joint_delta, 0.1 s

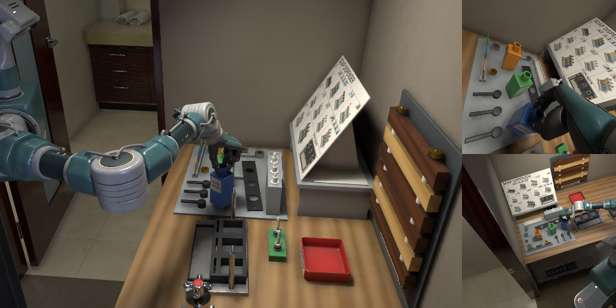R joints 97 48 -93 102 79 -57 27, 591 -94 142, 0 0 -100, 85 52 0, 17, tips 15 31 124, 25 63 125, 6 64 125, -10 40 59, -21 40 54. Torso joints 655. Base. Camera 305 -1105 750, 26 84 -47, 96 -28 2

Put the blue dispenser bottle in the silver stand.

R554515501505545470496485t502526490i497486496m499487494r500501498l500500499 T499
